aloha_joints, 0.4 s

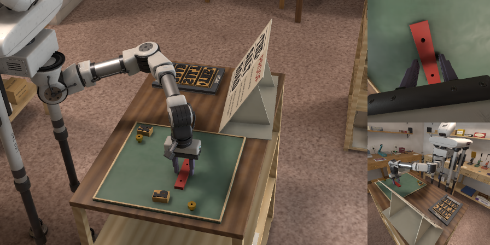R joints -32 101 92 93 80 87 28, 766 -144 28, 1 -1 -100, -100 -2 -1, 42. Torso joints 612. Base. Camera 1181 -1363 1226, -25 75 -61, 96 28 -5
[-0.551, 1.758, 1.600, 1.622, 1.388, 1.523, 0.482, 0.38, 0.612, 0.000, 0.000, 0.000]

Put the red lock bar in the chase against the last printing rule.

[-0.551, 1.758, 1.600, 1.622, 1.388, 1.523, 0.479, 0.18, 0.612, 0.000, 0.000, 0.000]
